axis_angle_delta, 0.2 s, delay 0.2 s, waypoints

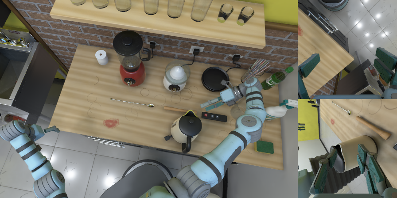R 234 -533 1122, 26 74 -62, -22 -58 -78, 49. L 552 212 1123, 0 0 -100, 0 100 0, 120. Camera 177 -128 2026, 27 -19 -94, -57 -82 0

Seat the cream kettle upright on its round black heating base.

right position: -5.1 -0.7 -1.1; rotation: 0.57 0.44 -0.69 17.2
left position: 0.0 0.1 -0.1
